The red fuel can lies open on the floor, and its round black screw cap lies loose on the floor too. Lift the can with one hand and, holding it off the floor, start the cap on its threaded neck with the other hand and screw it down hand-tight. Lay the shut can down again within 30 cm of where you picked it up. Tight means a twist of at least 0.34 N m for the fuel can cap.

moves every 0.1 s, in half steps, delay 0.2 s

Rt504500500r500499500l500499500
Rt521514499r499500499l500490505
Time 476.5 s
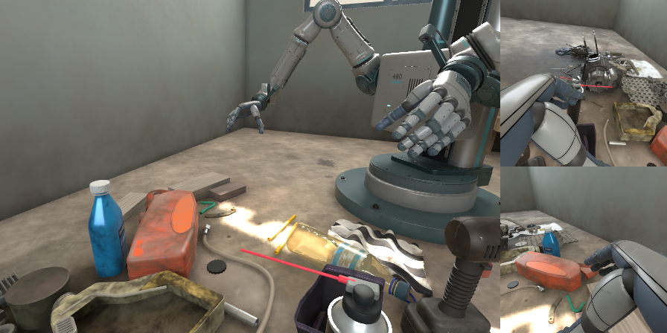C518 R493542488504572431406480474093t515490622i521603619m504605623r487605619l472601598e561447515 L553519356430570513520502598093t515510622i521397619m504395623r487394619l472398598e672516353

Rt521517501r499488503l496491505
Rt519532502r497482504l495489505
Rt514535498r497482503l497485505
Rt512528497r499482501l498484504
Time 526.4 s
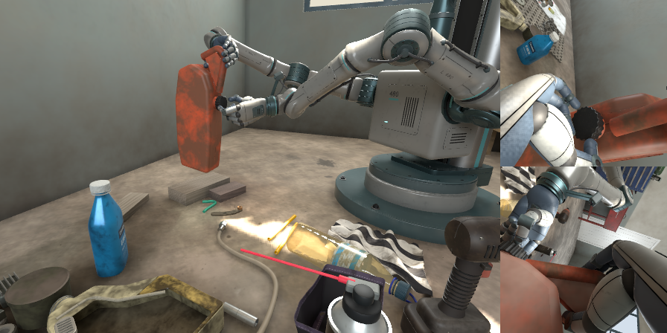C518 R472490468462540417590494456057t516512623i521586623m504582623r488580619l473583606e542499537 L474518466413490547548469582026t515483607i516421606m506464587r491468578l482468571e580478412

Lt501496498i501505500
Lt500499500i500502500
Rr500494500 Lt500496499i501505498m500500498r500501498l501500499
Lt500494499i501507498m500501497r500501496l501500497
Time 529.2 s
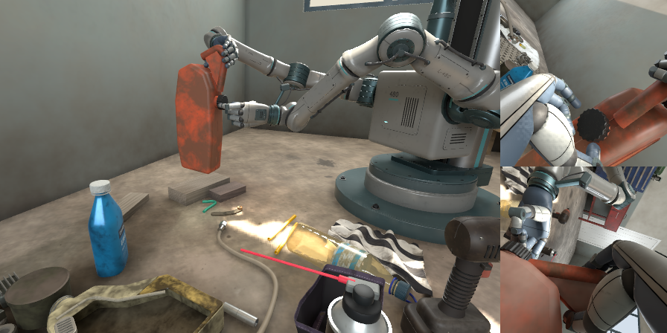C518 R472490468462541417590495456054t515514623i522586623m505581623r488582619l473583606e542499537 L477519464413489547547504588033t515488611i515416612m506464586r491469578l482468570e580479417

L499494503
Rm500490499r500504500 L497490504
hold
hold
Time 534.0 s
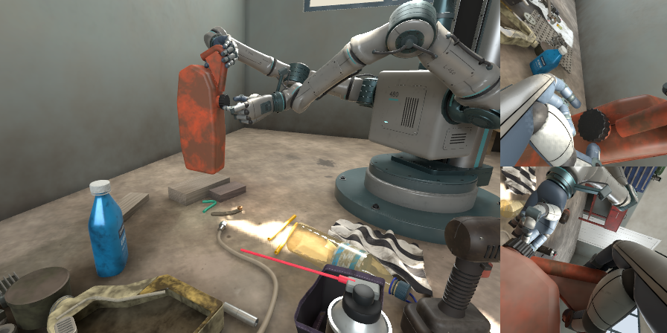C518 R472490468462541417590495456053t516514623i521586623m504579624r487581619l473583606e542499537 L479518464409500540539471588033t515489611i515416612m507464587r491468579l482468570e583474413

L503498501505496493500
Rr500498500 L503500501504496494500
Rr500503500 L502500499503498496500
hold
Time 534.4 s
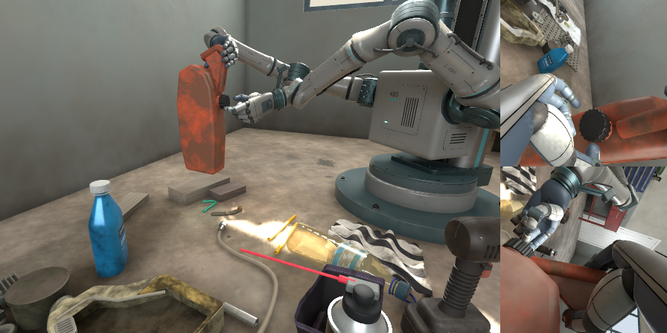C518 R472490468462541417590495456053t516514623i521586623m504579624r487578619l473583606e542499537 L480518464408504538535467587033t515489611i515416612m507464587r491468579l482468570e584473413

L500498500
Rr500498500
Rr500496500
hold
Rr500502500 L498498501
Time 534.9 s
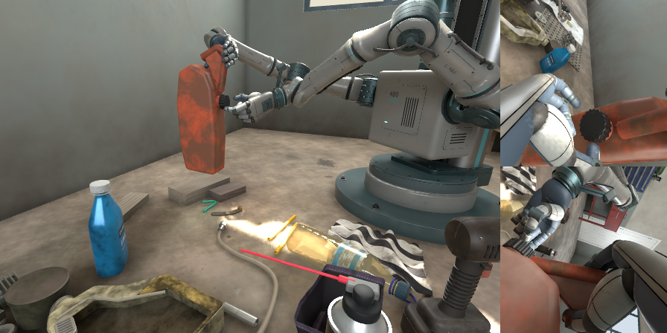C518 R472490468462541417590495456053t516514623i521586623m504579624r487581619l473583606e542499537 L480518464408505538534465587033t515489611i515416612m507464587r491468579l482468570e584473413

L492496502500496500500
L487496504
L485496505500496500500
Rr500497500 L485496505501496502500
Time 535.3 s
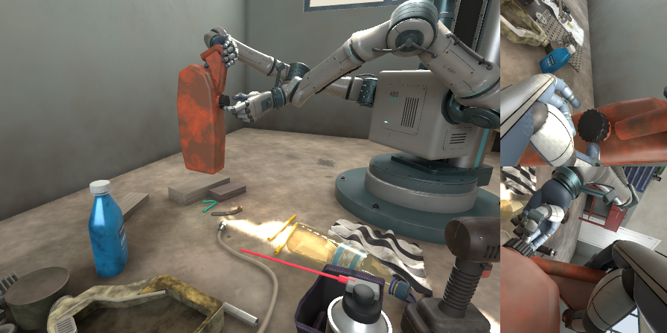C518 R472490468462541417590495456053t516514623i521586623m504579624r487580619l473583606e542499537 L479518464407505537533465588033t515489611i515416612m507464587r491468579l482468570e583473413

L485498505
L487500504
Rr500503500
L498500501
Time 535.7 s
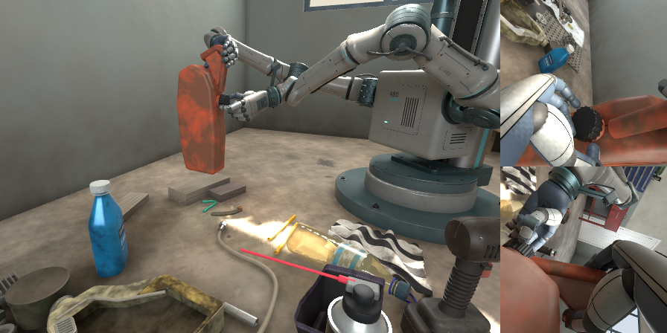C518 R472490468462541417590495456053t516514623i521586623m504579624r487579619l473583606e542499537 L475517465406504535531465588033t515489611i515416612m507464587r491468579l482468570e582475417

hold
Rr500497500
Rr500494500 Lt501494495i501505493
Rr500496500
Rt499537488r500503500 Li501505494
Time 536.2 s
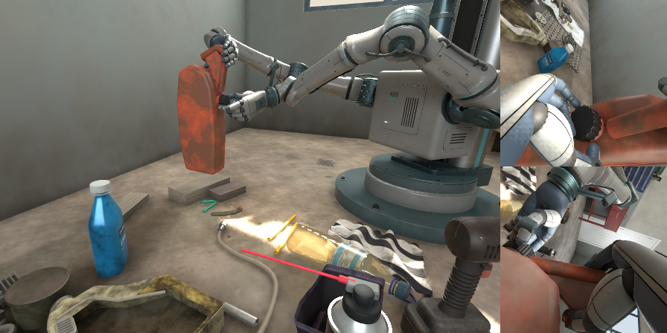C518 R472490468462541417590495456053t516514623i521586623m504579624r487581620l473583606e542499537 L475517465406504535531465588033t515489611i515416612m507464587r491468579l482468570e582476417

Lt501495497i501504498
Lt501496498i501504500
Rr500499500 Li501505500
Rr500496500 Lt500495499i501507498m500500499r500501498l500500499
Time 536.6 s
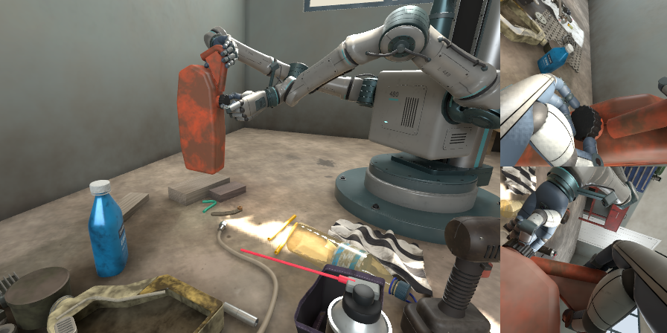C518 R472490468462541417590495456053t516514623i521586623m504579624r487580620l473583606e542499537 L475517465406504535531465588024t516482606i516422605m507464587r491468579l482468570e582476417

Lt501486497i503516494m500501496r500501496l501501497
Rr500502500 Lt502477492i504524488m500502496l501501496
Lt502476492m500502496r500501496l502501496
Lt502475490i504524488m500502496r500501496l502500496
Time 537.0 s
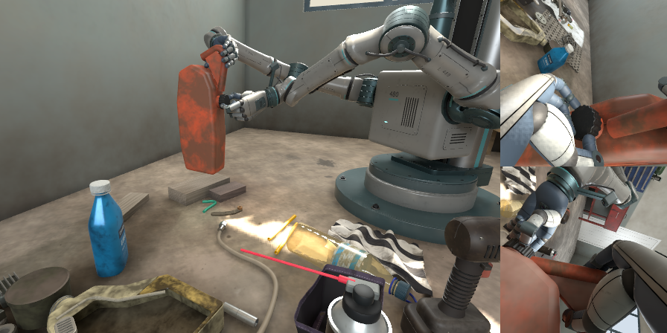C518 R472490468462541417590495456053t516514623i521586623m504579624r487578620l473583606e542499537 L475517465406504535531465588020t517480605i517424605m507464586r491469578l482468569e582476417

Rr500499500 Lm500502496r500501496l502500496
Rr500495500 Lm500501496r500501496l501501496
Lm500501496r500501496l500501496
Rr500502500 Lm500501496r500501496l500501496
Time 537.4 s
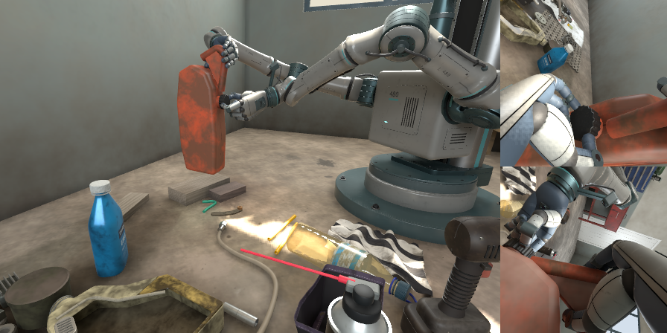C518 R472490468462541417590495456053t516514623i521586623m504579624r487581620l473583606e542499537 L475517465406504535532465588018t516478605i517425605m507467580r491470573l484469564e582476417

Lm500501496r500501496
Lm500501496r500501496l500500498
Rr500499500 L500500500496500502500m500500497r500500496e498504496
Rr500496500 L500500500485500505500e497506504
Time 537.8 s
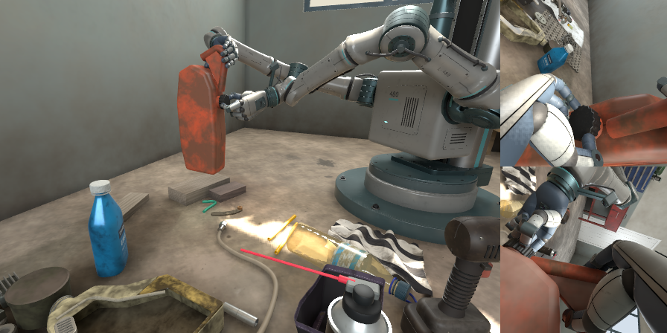C518 R472490468462541417590495456053t516514623i521586623m504579624r487579620l473583606e542499537 L475517465406504535532466588017t516478605i517425605m507468576r492471569l483470559e582476417

L500500500475502508500m500499498r500500497l501499499
Rr500502500 L500500500470502511500
L500500500470502511500m500499498r500500497
L501500502468502512500e496506515
